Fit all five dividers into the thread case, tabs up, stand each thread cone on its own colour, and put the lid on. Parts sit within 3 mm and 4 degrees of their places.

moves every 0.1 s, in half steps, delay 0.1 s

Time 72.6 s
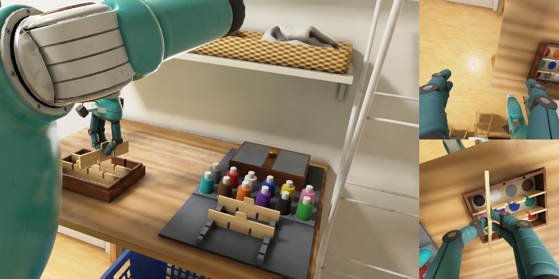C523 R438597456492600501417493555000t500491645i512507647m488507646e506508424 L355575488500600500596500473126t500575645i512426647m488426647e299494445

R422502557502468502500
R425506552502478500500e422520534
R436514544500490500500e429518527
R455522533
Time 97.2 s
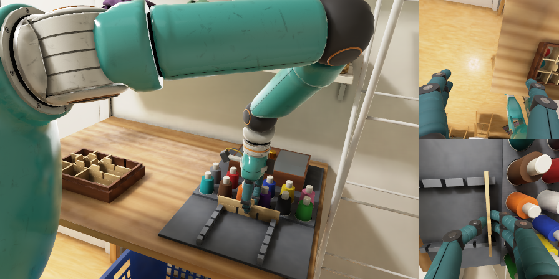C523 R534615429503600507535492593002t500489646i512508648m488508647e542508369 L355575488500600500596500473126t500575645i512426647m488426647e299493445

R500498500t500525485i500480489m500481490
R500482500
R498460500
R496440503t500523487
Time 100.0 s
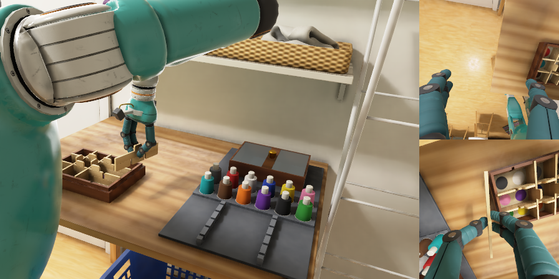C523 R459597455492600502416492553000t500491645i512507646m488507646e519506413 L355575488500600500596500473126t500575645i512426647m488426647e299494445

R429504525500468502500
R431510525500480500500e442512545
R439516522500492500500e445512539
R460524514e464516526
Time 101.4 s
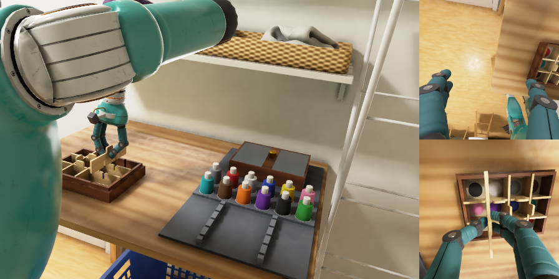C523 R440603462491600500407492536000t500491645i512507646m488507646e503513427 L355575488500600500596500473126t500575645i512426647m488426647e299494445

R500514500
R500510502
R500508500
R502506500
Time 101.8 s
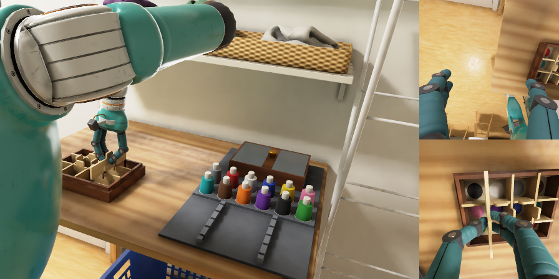C523 R440607461491600500407492536000t500491645i512507646m488507646e502515427 L355575488500600500596500473126t500575645i512426647m488426647e299494445

R504502497
R500500500i500480490m500480490
R492502503
R494504503
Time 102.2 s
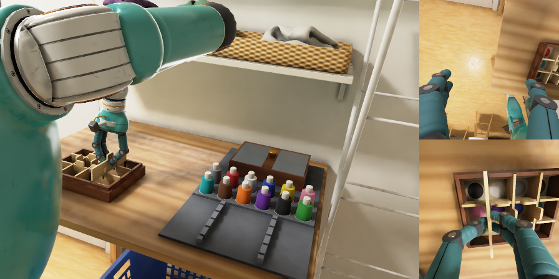C523 R441608461491600500407492536000t500491645i512507646m488507646e502516427 L355575488500600500596500473126t500575645i512426647m488426647e299494445

R502506500
hold
R502504500
R504502497
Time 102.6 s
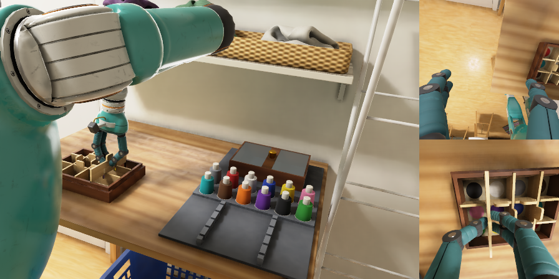C523 R440609462491600500407492536000t500491645i512507647m488507646e502516427 L355575488500600500596500473126t500575645i512426647m488426647e299494445

R504502497
R498500500
R494502503
R496504501502500500500
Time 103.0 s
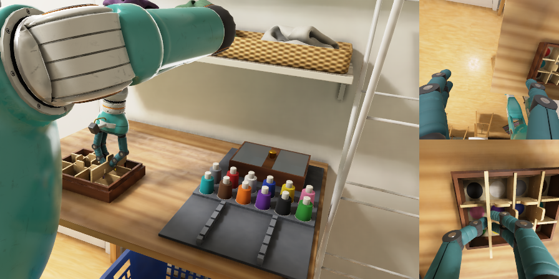C523 R440609462491600500407492536000t500491645i512507647m488507646e502517427 L355575488500600500596500473126t500575645i512426647m488426647e299494445

R500506498504500499500
R502506498
hold
hold
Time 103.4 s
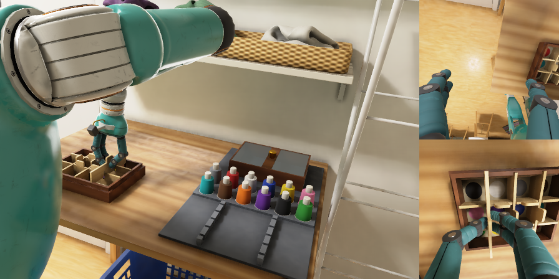C523 R440610461492600502407492536000t500491645i512507647m488507646e502517427 L355575488500600500596500473126t500575645i512426647m488426647e299494445

hold
R500506500502500500500
R498512500504500499500
R500512498
R502510498
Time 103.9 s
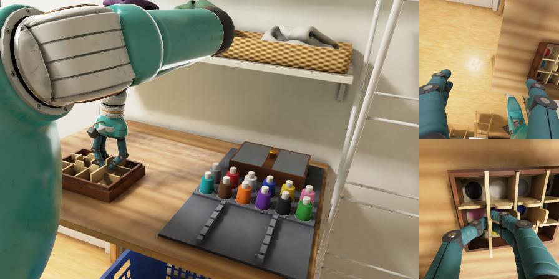C523 R440612461492600503407491536000t500491645i512507647m488507646e502518428 L355575488500600500596500473126t500575645i512426647m488426647e299494445

R502514500
R500518500
R500518500e494506503
R500512500
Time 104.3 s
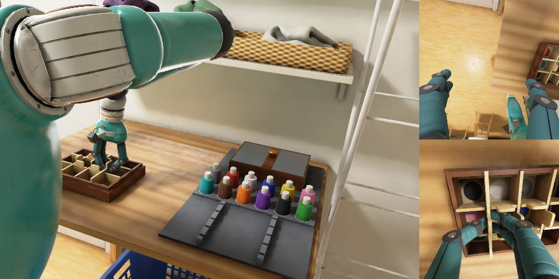C523 R440615461492600503407491536000t500491645i512507647m488507646e502520428 L355575488500600500596500473126t500575645i512426647m488426647e299494445

R500506500
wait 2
Rt500512494i500489495m500490495
Rt500499500i500499500m500499500
Rt500499500i500501500m500501500
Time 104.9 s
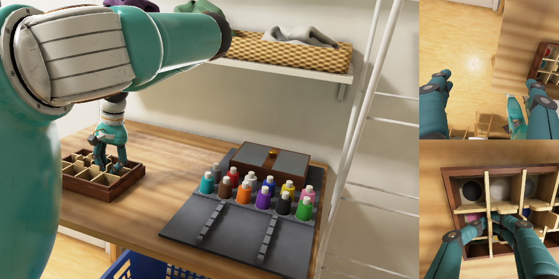C523 R440616461492600504407491536000t500491645i512507647m488507646e501520428 L355575488500600500596500473126t500575645i512426647m488426647e299494445

Rt500498500i500503500m500503500
Rt500497500i500504500m500504500
Rt500495500i500506500m500506500
hold
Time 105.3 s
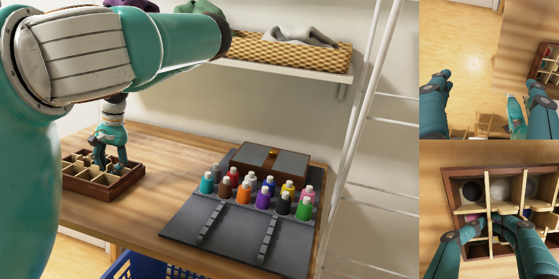C523 R440617461492600503407491536005t500488645i512510647m488510646e501520428 L355575488500600500596500473126t500575645i512426647m488426647e299494445

Rt500498500
hold
hold
R500488500
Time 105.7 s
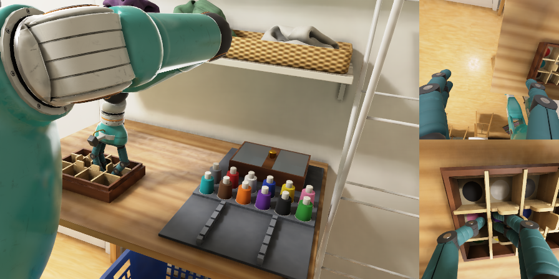C523 R440617461492600503407491536014t500484645i512515647m488515647e501520428 L355575488500600500596500473126t500575645i512426647m488426647e299494445

R500466500
R510446500500502500500
R524434498500504500500
R548436495500512500500
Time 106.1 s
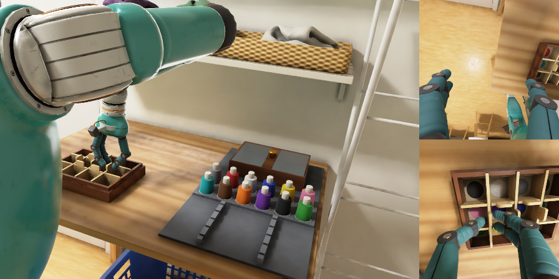C523 R442608461492600504408491537014t500484645i512515647m488515647e503516427 L355575488500600500596500473126t500575645i512426647m488426647e299494445

R574450493498526498500e552456457
R592468490498536498500e555466453
R597484489498538498500e557478449
R599496485497540496500
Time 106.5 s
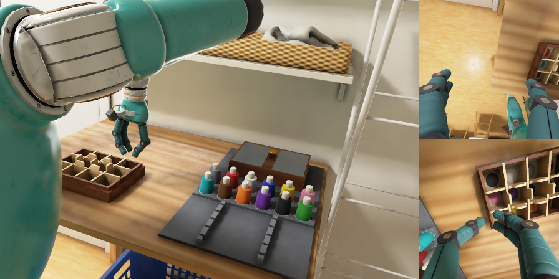C523 R458599459493600505417492555014t500484645i512515647m488515647e513507418 L355575488500600500596500473126t500575645i512426647m488426647e299493445

R599496489497540496500
R599502487498538498500
R599502489498538498500
R597502489497538496500e535492450
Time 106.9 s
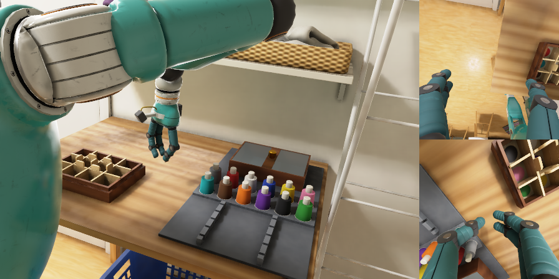C523 R480598456496600504436494576014t500484645i512515647m488515647e525506406 L355575488500600500596500473126t500575645i512426647m488426647e299494445

R599502489497538496500e529492453
R593504489498532498500e527500455
R586510491498520500500e522506462
R567518491
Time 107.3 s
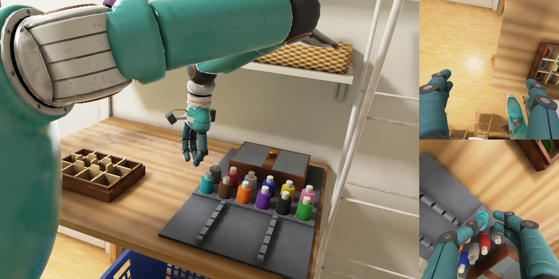C523 R500599454498600503457496590014t500484645i512515647m488515647e532505395 L355575488500600500596500473126t500575645i512426647m488426647e299494445

R544522495500502498500
R522524497
hold
hold
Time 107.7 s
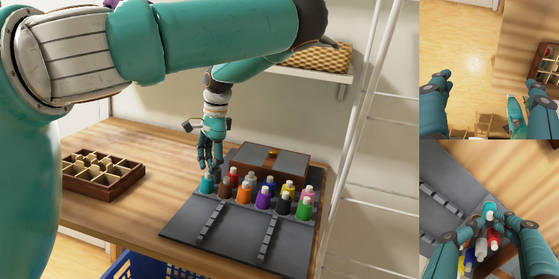C523 R509603453499600503459497591014t500484645i512515647m488515647e534507392 L355575489500600500596500473126t500575645i512426647m488426647e299494445

hold
R500500500
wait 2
R498514500t500497500i500503500m500503500
R498526500
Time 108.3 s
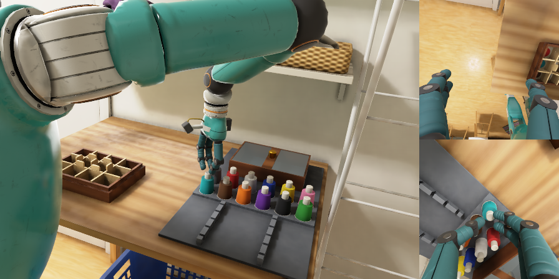C523 R509604453499600503459497591014t500484645i512515647m488515647e534507392 L355575488500600500596500473126t500575645i512426647m488426647e299494445

R498526502
R498520502
R500510500
hold
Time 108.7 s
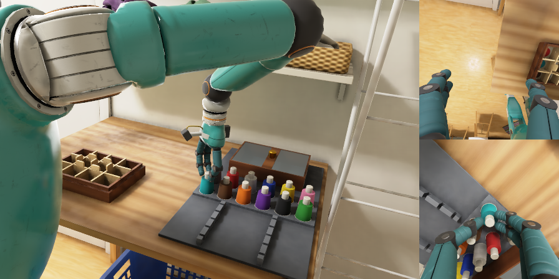C523 R508609453499600503459497591019t500481645i512518647m488518647e534510394 L355575488500600500596500473126t500575645i512426647m488426647e299494445

hold
R500500500
Rt500504500i500495500m500496500
Rt500505500i500494500m500495500
Ri500497500m500495500
Rt500501499i500497498m500498499
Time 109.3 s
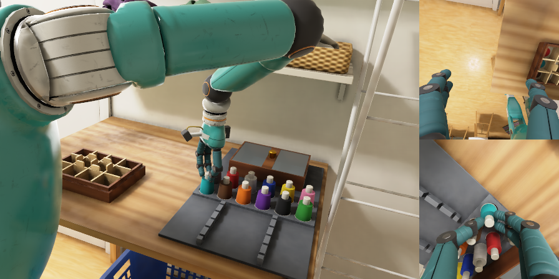C523 R508609453499600503459497591015t500484645i512516648m488516647e534510394 L355575488500600500596500473126t500575645i512426647m488426647e299494445

Rt500504498i500494497m500496498
Rt500508497i500492497m500493497
R500498500t500510496i500491497m500492497
R500482500
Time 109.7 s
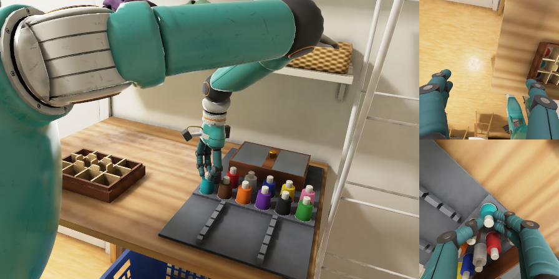C523 R508609453499600503459497591015t500484645i512515647m488516647e534510394 L355575488500600500596500473126t500575645i512426647m488426647e299494445

R500462500
R496442501
R486432502t500505499i500495499m500496499e498464488
R461432508e490462502
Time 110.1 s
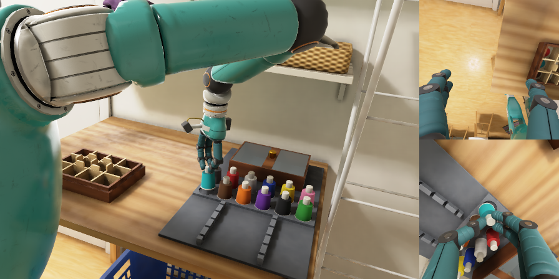C523 R508601453499600503459497591008t500488644i512512646m488513646e535507391 L355575488500600500596500473126t500575645i512426647m488426647e299494445

R433442512t500506498e481470521
R412466518t500507497i500494498m500495498e472482543
R400488522e465494558
R394498521m500494498e459498563
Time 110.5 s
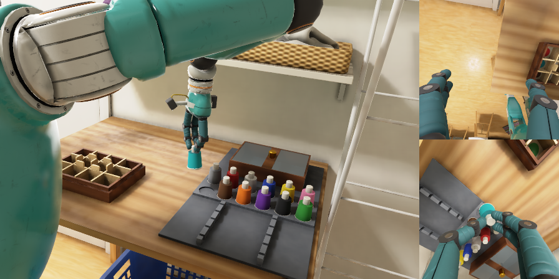C523 R495590456499600503459497591008t500488644i512512646m488513646e531500395 L355575488500600500596500473126t500575645i512426647m488426647e299493445

R394498521t500507497e451498564
R394500521i500493497e445500565
R396500522e443500562
R396502520500500502500e437504561
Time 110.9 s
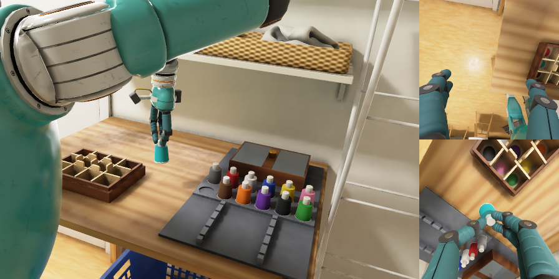C523 R472589460499600503459497591007t500488644i512512646m488512646e520500410 L355575488500600500596500473126t500575645i512426647m488426647e299493445

R394500521e432504557
R394498521e426504556
R394502521e421508553
R396500520e418510547
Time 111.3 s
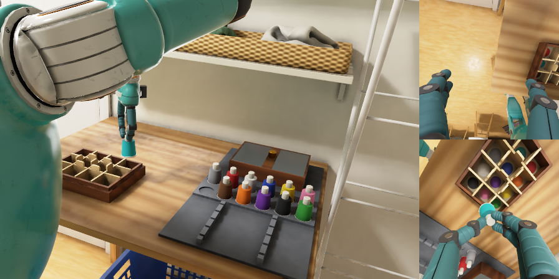C523 R450589465499600503459497591007t500488644i512511646m488512646e506501422 L355575488500600500596500473126t500575645i512426647m488426647e299494445

R396496522e415508542
R400502520
R406502519
R418502517
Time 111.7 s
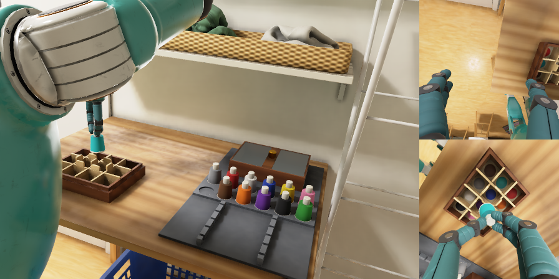C523 R427590469498600503459497591007t500488644i512511646m488512646e488504432 L355575488500600500596500473126t500575645i512426647m488426647e299494445

R431506513
R451512510
R471514507502500500500
R488510504e482500503
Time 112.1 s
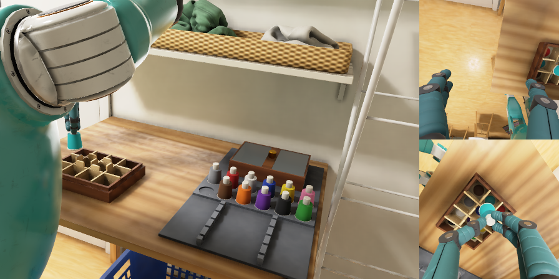C523 R412591472498600503459497591007t500488644i512511646m488512646e474507436 L355575488500600500596500473126t500575645i512426647m488426647e299494445

R496504501
hold
hold
hold
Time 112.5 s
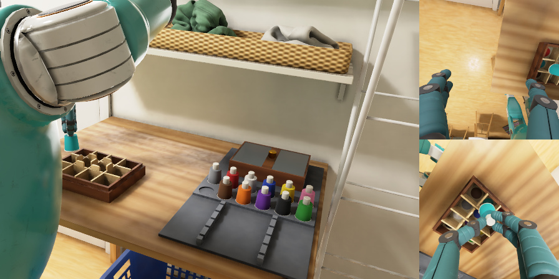C523 R410592472499600503459496591007t500488644i512511646m488512646e472507436 L355575488500600500596500473126t500575645i512426647m488426647e299494445

R502508498509500507500
R503518493518500511500
R503534493514500510500
R501548496
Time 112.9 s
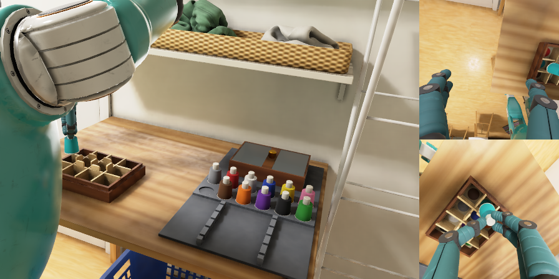C523 R411595472494599511459487590007t500488644i512511646m488512646e475507435 L355575488500600500596500473126t500575645i512426647m488426647e299494445

R498556498
R498552500
R500538500
R500524500
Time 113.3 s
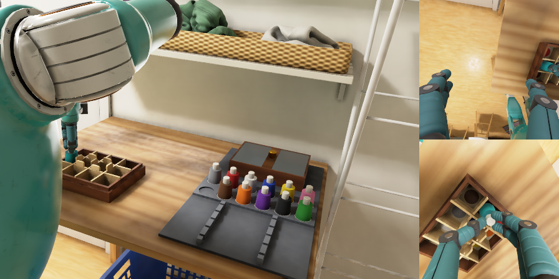C523 R410606472493599512459486590007t500488644i512511646m488512646e475514436 L355575489500600500596500473126t500575645i512426647m488426647e299494445

R502512500
hold
R500500500
hold
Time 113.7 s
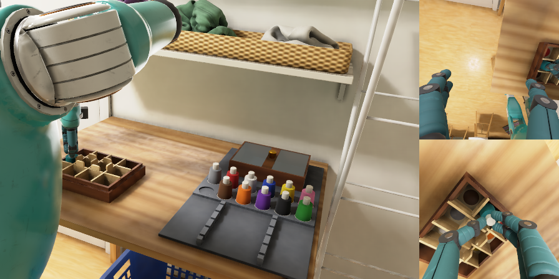C523 R411608472493599512459486590007t500488644i512511646m488512646e475516436 L355575488500600500596500473126t500575645i512426647m488426647e299494445

Rt500506498i500496499m500496499
Rt500502500i500499500m500499500
Rt500499500i500501500m500501500
Rt500498500i500502500m500502500
Rt500497500i500503500m500503500
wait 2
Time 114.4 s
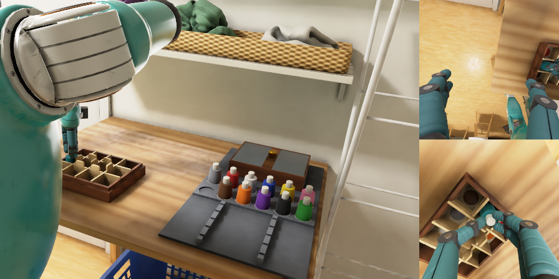C523 R411608472493599512459486590012t500485645i512514647m488514646e475516436 L355575488500600500596500473126t500575645i512426647m488426647e299494445

Rt500499500i500502500m500501500
R500496500t500498500i500502500m500501500
R500480500i500502500m500501500e500480498
R506460499m500501500
R532456495
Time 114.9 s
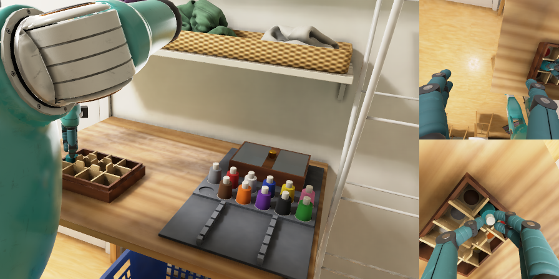C523 R411606472493599512459486590017t500483645i512517647m488516646e475514436 L355575489500600500596500473126t500575645i512426647m488426647e299494445

R561464486
R586476482
R598488479498500498500e579476472
R604496478495500497500e580480465
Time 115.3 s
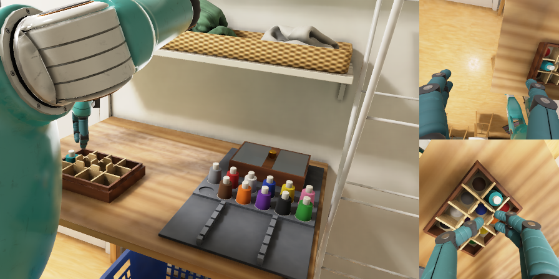C523 R425598469493599512460486590018t500482645i512517647m488517646e491506431 L355575488500600500596500473126t500575645i512426647m488426647e299494445

R606498477e581484459
R610500477496500499500e580490455
R608502477496500499500e575492452
R606500477495500497500
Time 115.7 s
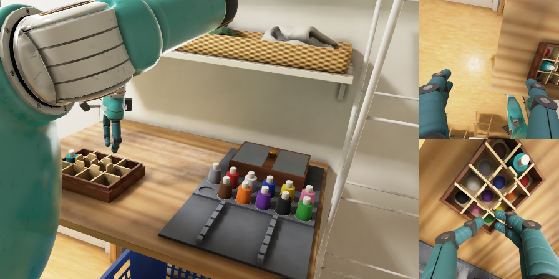C523 R445598464494599510459488591018t500482645i512517647m488517646e504504424 L355575488500600500596500473126t500575645i512426647m488426647e299494445

R606498479
R608502477495500497500
R608502477e556494441
R608500479495502497500
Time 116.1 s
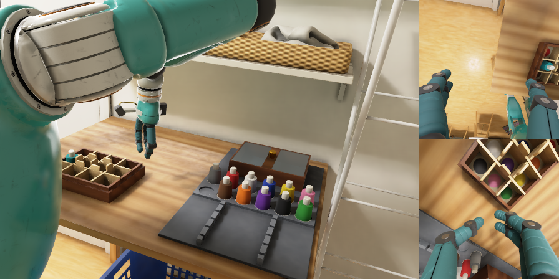C523 R468598459496600508459491591018t500482645i512517647m488517646e519503412 L355575488500600500596500473126t500575645i512426647m488426647e299494445

R606498479
R608500479498500498500
R608500477495500497500e535498442
R604502478e528498447
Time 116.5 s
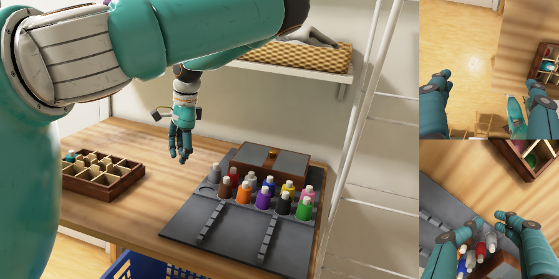C523 R491598455497600506459494591018t500482645i512517647m488517646e530503398 L355575488500600500596500473126t500575645i512426647m488426647e299494445

R598504481e525502452
R588510482498500498500
R574514484
R551518490
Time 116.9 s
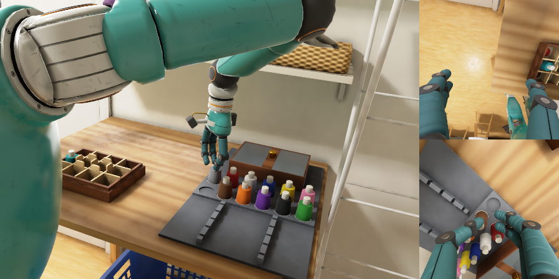C523 R513599450498600503459496591018t500482645i512517647m488517646e536503388 L355576488500600500596500473126t500575645i512426647m488426647e299494445

R529524493
R512518498
hold
hold
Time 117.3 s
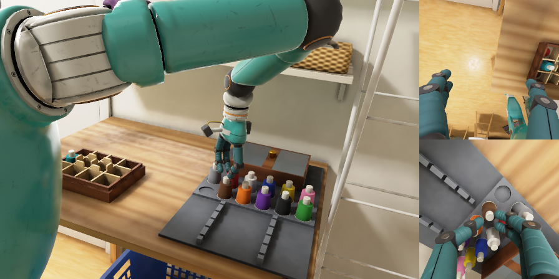C523 R520603448498600503459497591018t500482645i512517647m488517646e537506385 L355575488500600500596500473126t500575645i512426647m488426647e299494445

hold
hold
R500514500
R500526502
R500528500
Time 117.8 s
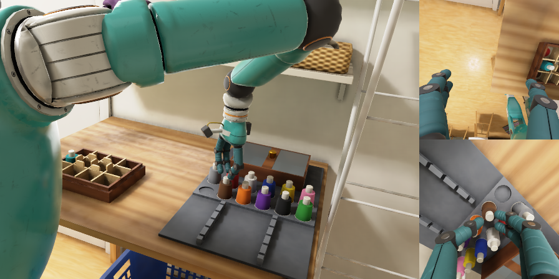C523 R520604448499600503459497591018t500482645i512517647m488517646e537506386 L355575488500600500596500473126t500575645i512426647m488426647e299494445

R498520500
R500510500
hold
Rm500501501
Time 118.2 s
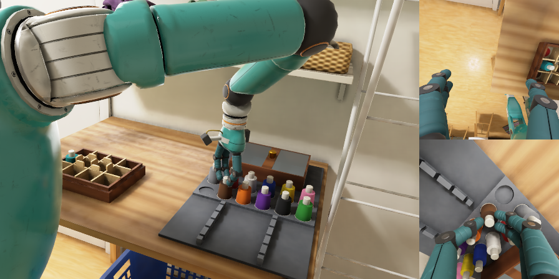C523 R520609449499600503459497591018t500482645i512517647m488517646e537508387 L355575488500600500596500473126t500575645i512426647m488426647e299494445

hold
Rt500503501i500496500m500497501
Rt500504500i500495500m500496500
Rt500504500i500495500m500495500
Rt500500499i500500499m500495500
Ri500500499m500495500
Rm500496500
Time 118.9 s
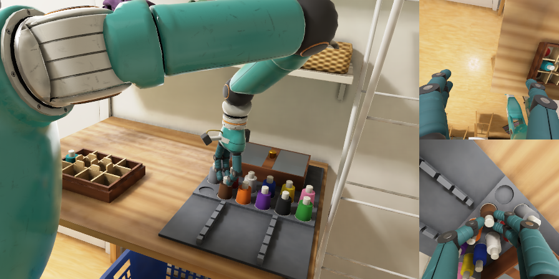C523 R520608449499600503459497591013t500484646i512516647m488512646e537508387 L355575488500600500596500473126t500575645i512426647m488426647e299494445

R500502498500500500500i500499500m500501500
Rt500505499i500496499m500499499
Rt500508497i500494498m500496498
R500502500t500510497i500492497m500494498
